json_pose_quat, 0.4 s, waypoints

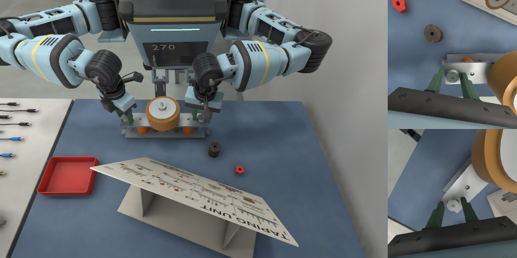R 421 -190 102, 0 -1 -100, 65 76 -1, 40. L 442 75 100, 0 0 -100, -31 -95 0, 40. Base. Camera 837 -9 652, -53 8 -84, 9 100 4
{"right": {"position": [0.421, -0.190, 0.102], "rotation": [0.000, -0.349, -0.937, 0.003], "gripper": 0.040}, "left": {"position": [0.442, 0.075, 0.100], "rotation": [0.000, 0.988, -0.157, 0.000], "gripper": 0.040}, "base": [0.000, 0.000, 0.000]}

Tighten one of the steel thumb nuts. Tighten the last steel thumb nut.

{"right": {"rotation": [0.003, 0.066, -0.998, 0.003]}, "left": {"position": [0.442, 0.075, 0.101], "rotation": [0.000, 0.966, 0.258, 0.000]}}
